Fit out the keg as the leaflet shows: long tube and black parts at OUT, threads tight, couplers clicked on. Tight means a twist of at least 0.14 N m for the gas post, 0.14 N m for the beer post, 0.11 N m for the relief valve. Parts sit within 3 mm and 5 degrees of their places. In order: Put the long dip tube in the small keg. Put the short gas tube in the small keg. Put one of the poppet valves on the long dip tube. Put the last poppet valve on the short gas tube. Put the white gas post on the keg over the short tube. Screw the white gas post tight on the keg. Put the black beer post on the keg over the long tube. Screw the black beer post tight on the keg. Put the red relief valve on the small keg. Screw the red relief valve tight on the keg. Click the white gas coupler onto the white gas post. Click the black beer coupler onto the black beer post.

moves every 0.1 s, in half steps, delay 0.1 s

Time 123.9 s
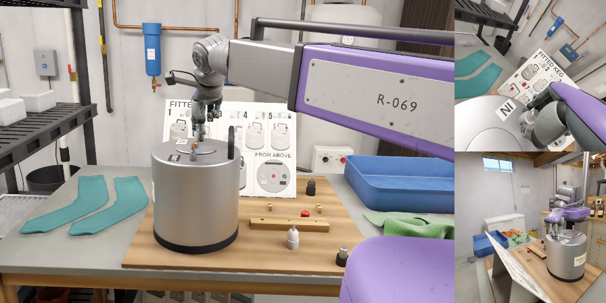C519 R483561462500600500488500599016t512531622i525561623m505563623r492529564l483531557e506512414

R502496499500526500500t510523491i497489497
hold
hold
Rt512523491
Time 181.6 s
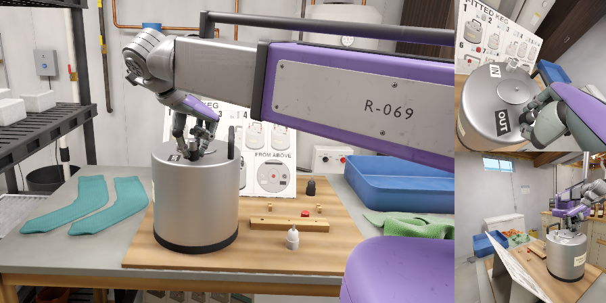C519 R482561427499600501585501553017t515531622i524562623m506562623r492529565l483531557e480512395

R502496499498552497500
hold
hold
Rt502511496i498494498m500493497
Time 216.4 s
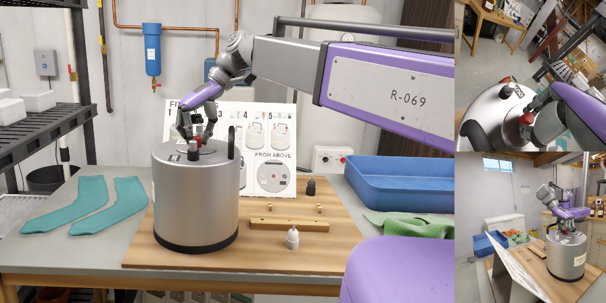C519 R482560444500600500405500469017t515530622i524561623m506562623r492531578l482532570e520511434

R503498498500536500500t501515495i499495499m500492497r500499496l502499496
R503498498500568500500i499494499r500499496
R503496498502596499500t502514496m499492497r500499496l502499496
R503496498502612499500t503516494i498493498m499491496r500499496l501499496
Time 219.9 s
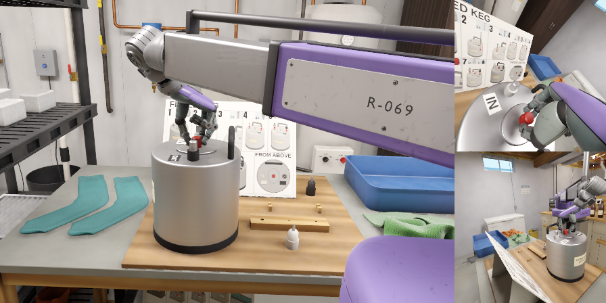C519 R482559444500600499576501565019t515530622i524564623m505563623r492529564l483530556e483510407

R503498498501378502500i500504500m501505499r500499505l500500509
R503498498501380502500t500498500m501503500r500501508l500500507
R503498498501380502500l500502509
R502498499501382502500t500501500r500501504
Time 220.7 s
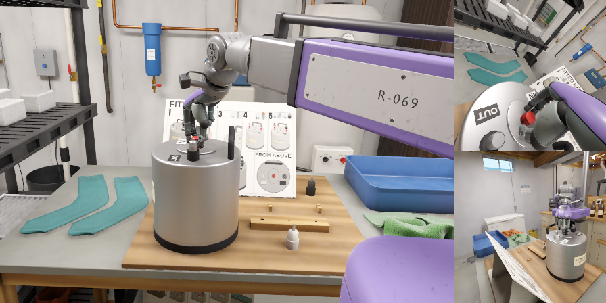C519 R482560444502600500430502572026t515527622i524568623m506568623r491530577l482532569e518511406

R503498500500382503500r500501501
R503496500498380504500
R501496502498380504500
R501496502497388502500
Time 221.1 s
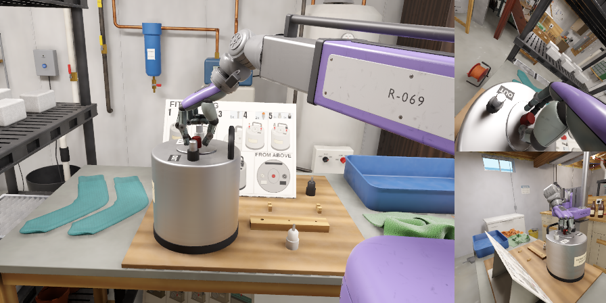C519 R482559444501600501400501500026t515527622i524568623m506568623r491531578l482532570e522510425

R501498502497424502500
R503498500497466502500
hold
hold
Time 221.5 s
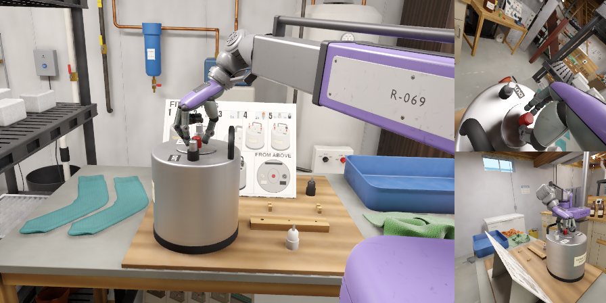C519 R482559444500600500406500467026t515527622i524568623m506568623r491531578l482532570e520511434

hold
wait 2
R502500499
hold
hold
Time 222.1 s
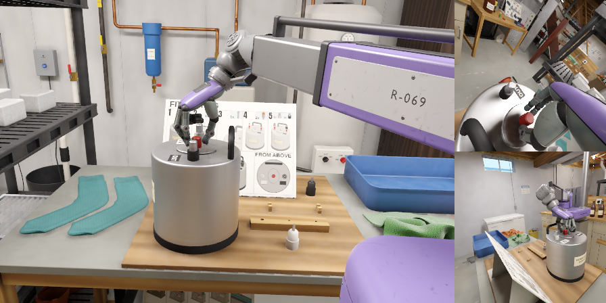C519 R482560444500600500406500467026t515527622i524568623m506568623r491531578l482532570e520511435

hold
Rt500503500i500497500m500496500
R503498498t500505500i500495500m500494500
Ri500495500m500494500
R503498498500502500500t500504500i500495499m500494499
R502498499500504500500t500499500i500495499m500499499
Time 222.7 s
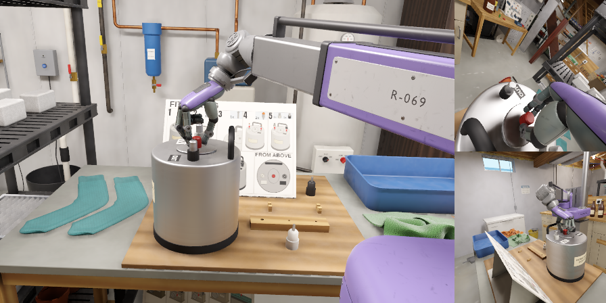C519 R482560444500600500406500467018t515530622i524563623m506562623r491531578l482532570e520511435

R502498499500506500500
R502498499500518500500t501507498i500499500m500495499r500500499l501500500
R503498498500536500500t501513496i499497499m500492498r500499496l501499496
R503498498502568499500t501509497i499498499m500494498l502499496
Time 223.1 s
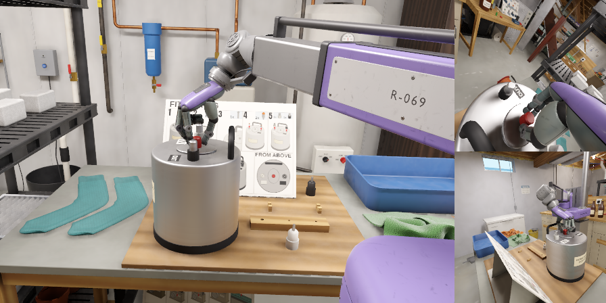C519 R482560444500600500403500475016t515531622i524561623m507562623r491531578l482532570e521511432

R503498498502596499500t501510497i499496499m499494497r500499496l502499496
R503498498500612500500t501511497i499495499m499492497r500499496l502500496
R503498498501618502500t501513496i499494499m499491497r500499496l501499496
R502498499503616500500t501514495i499493498m500490496r500499496l501499496
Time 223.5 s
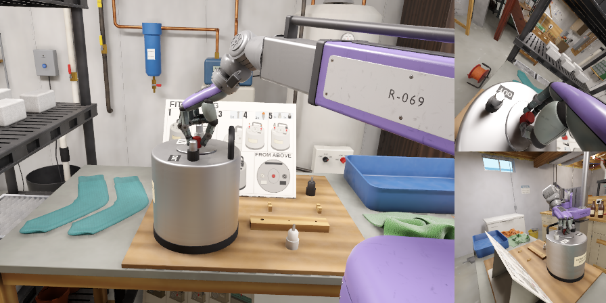C519 R482560444501600499408501538015t515532622i524561622m506562623r492530573l483531564e522511414

R502498499502616499500t501515494i499492498m500489495r500499496l501499496
R502498499502616499500t502516494m499488495r500499496
R503496498502618499500r500499496
R503496498503618498500r500499496l500501499
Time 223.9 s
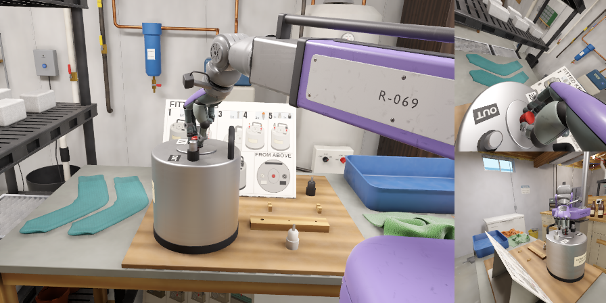C519 R482560444500600498462501593014t515533621i524561622m506561623r492529569l484530559e511511400

R502496499503618498500
R502496499502618499500
R502496499500618497500t500515495i498492498r500500497l500501499
R502496499499618498500
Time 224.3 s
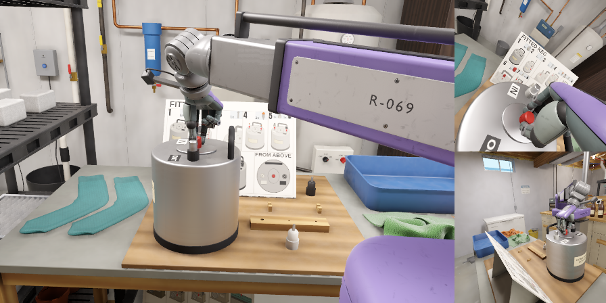C519 R482560444499600500540501592013t516532622i524561623m505560623r492528567l483531558e491511401

R502496499499616498500
R503496498499618498500
R502496499498610497500
R502496499498574497500t501516494m501491496r500501498
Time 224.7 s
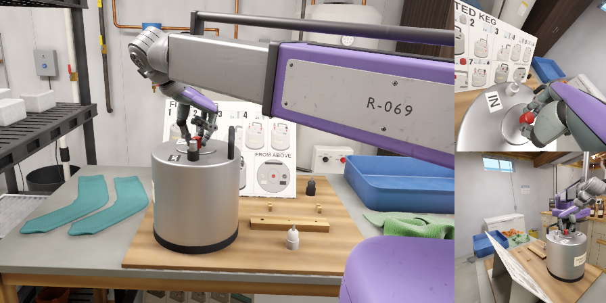C519 R482560444499600501593501536014t515532622i524561623m505560623r492528565l483531556e476511415

hold
hold
hold
R503496498500500500500
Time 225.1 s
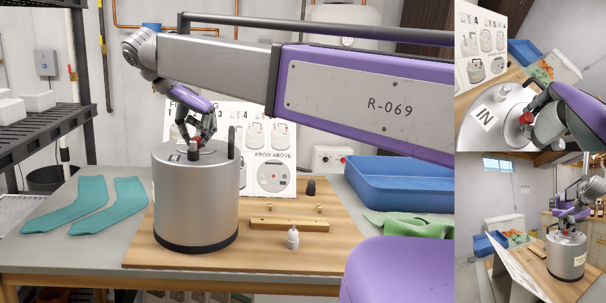C519 R482560444500600500599500514014t514532622i524560622m506561623r492529564l483531556e474511419

Rt501512496i499494499m499492497
Rt500504499i500498500m500497499r500500499
R502496499500498500500t500499500i500501500m500501500r500500501
R502496499500490500500r499500500
R500498497500476500500i500501500m500501500r500500499
R500500497500442500500t500500499i500501500m500501500r500500499
R503500498500408500500t500498500i500503500m500503500r501500500
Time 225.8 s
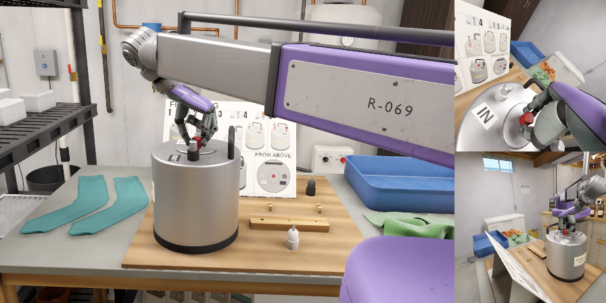C519 R482560444500600500597500525018t515530622i524562623m507563623r492529565l483531556e476511415

R503498498501386502500t500495500i500508500m500507499r500500503l500500502
R503496498501380502500t500497500i499505499m500505499l499500508
R502496499501380502500i500502500m500502500r499502509l499500510
R502498499501380502500l500500505
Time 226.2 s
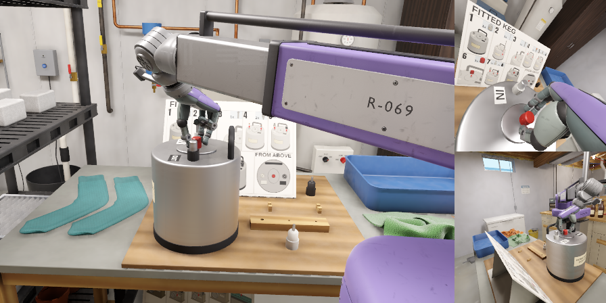C519 R482560444500600499553501585027t514526622i524568622m507569623r492529568l482531561e492511401

R504498499501380502500r499501505l500500505
R503498498502380503500r499501503l500500504
R504496499501380504500r500501503l500500504
R503496500501382504500l500501502
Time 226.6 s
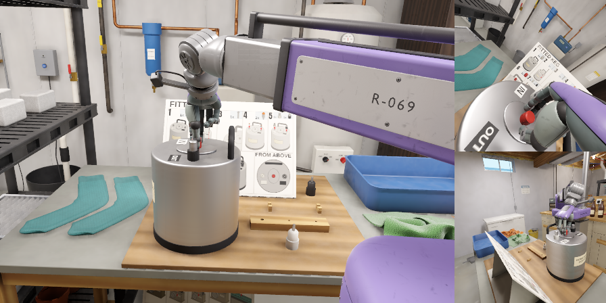C519 R482560444501600499474501597027t514526622i524568623m507568623r491531576l482531568e511511400

R503496500500380503500l500501502
R503498500500380503500l500501502
R503496500500380503500
R501496502498380504500
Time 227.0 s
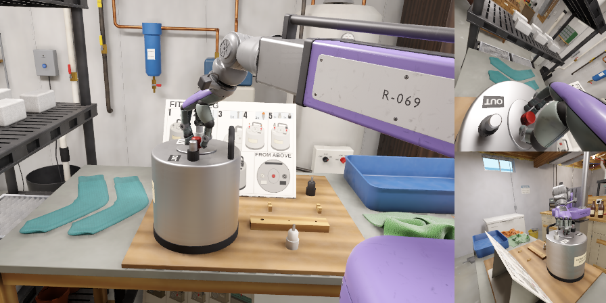C519 R483560444502600500413502549027t514526622i524568623m507568623r492531578l482532570e522511415

R501496502498378504500
R504496502498388504500
R503496500497424502500
hold
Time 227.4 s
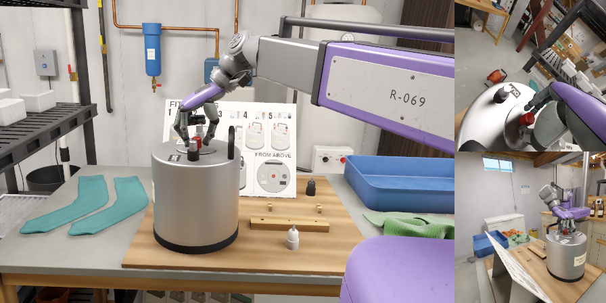C519 R482560444500600501404501473027t514526622i524568623m507568623r492531578l482532570e520511433

hold
hold
R502498499500500500500
Rt501503500i500496500m500496500
Rt501505500i500495500m500494500
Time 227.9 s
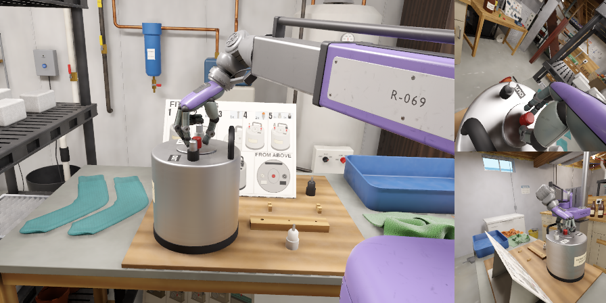C519 R482560444500600500406500467027t514527622i524568623m507568623r492531578l482532570e519511435

Ri500494499m500494499
R502498499500502500500t500504500i500494499m500494500
Rt500499500m500495500
R503498498500504500500t500503499i499501500m500499499
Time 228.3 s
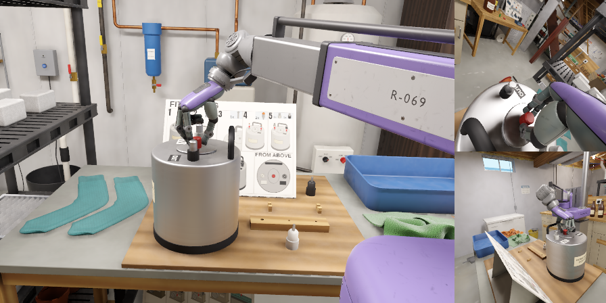C519 R482560444500600500405500467017t515530622i524561623m507562623r492531578l482532570e519511435

R504498499500512500500t501510497i499499500m499496498r500499497l501500498
R504498499500526500500t502517494i498495499m499493496r500499496l502499496
R502498499500552500500t502517494i499492498m499491496r500499496
R502498499500584500500t502516494i498490497m499489495r500499496l502499496
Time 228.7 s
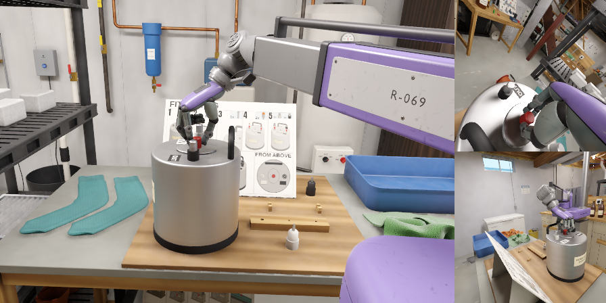C519 R483560444501600500402500479015t515532621i524562623m506562623r492531575l483531567e521511430

R502498499503606500500t501514495i499493498m500491496r500499496l501499496
R502498499503614500500t501516494i499493498m500490496r500499496l501499496
R502498499503616500500t501517494i499492498r500499496l501500496
R503496498503616500500r500499496
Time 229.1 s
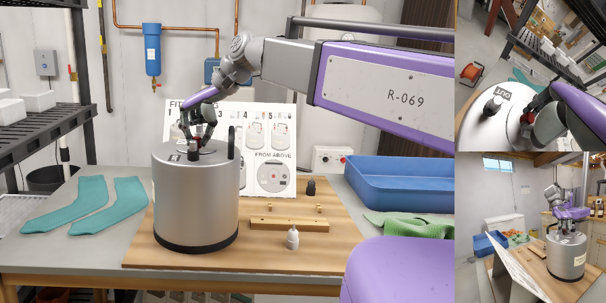C519 R482560444501600499412501547014t515532621i524560622m506561623r492529571l483530562e521511411

R503496498502618499500r500499496l501500498
R502498499502618499500m499489496r500499496l500500498
R502498499502616499500
R502496499502616499500t501516494r500500497l500501499
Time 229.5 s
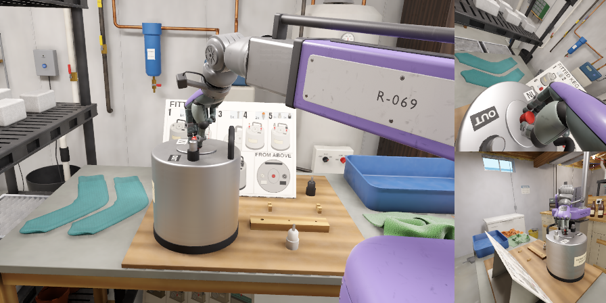C519 R482560444500600499472501596014t515533621i524561622m506562623r492528567l483530558e509511399

R503498500500618497500
R503498500500618497500
R503496500500618497500r499501497l501500500
R503496498500616497500
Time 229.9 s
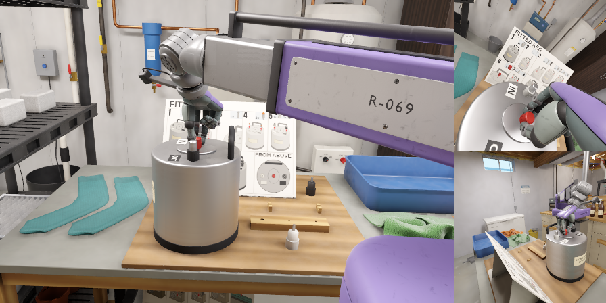C519 R482560444498600500549501587014t515532621i524560622m506561623r492528565l483531557e489511402

R503498498498618497500
R503496498498618497500
R502496499498592497500
R502496499499550498500
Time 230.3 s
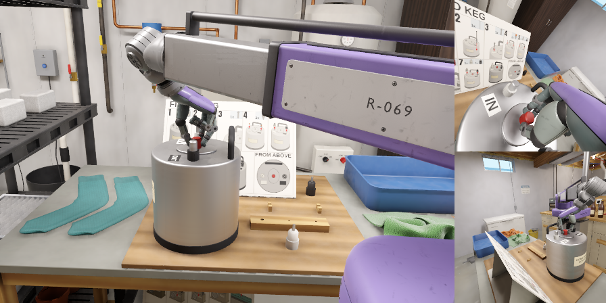C519 R482560444499600501596500526014t515532622i524560622m506561623r492529564l483531557e475511417

R503496498
hold
hold
Rt500509497i499496499m500495498r500500499l500500501
R503496498500496500500t500501500i500501500m500501500r500500501l500500501
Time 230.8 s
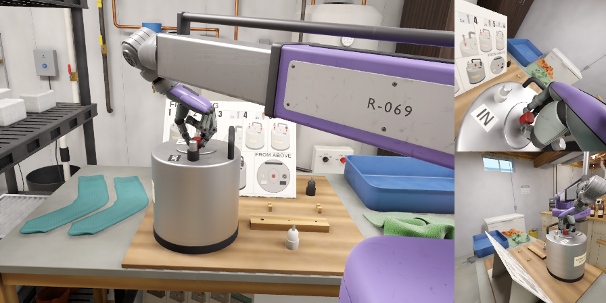C519 R482560444500600500599500514014t515532622i524560622m506561623r492529564l483531557e474511419

R503496498500490500500t500499500r499500500l501500500
R500498497500476500500i500501500m500501500r500500499l501500500
R502500499500440500500i500501500m500501500r500500499
R502500499500406500500t500500499i500501500m500502500
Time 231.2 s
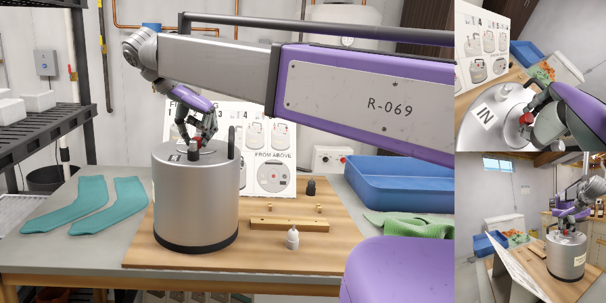C519 R482560444500600500597500524018t516530622i524562623m506563623r492529565l483531557e476511415

R503498498500384500500t500496500i500504500m500504500
R503496498501380502500t500495500
R503496498501378502500t500497500i500502500m500503500r500500501l500500502
R503498498501380502500t499500500i500501500m500502500r500500503l500499505
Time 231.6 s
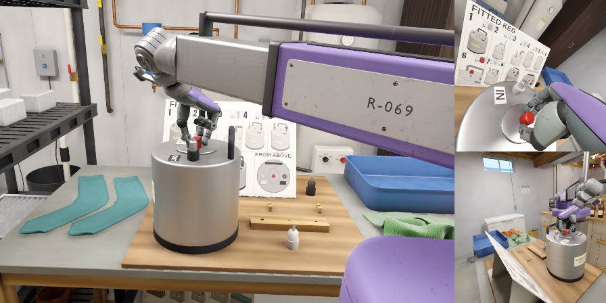C519 R482560444500600499553501585025t515526622i524566623m506567623r492529565l483530557e492511401

R502498499501380502500t500501500i500501500r499502509l500501507
R502498499502380503500i500502500l500500507
R503496500502378503500r500501505l500502508
R504496499501378504500r500501503
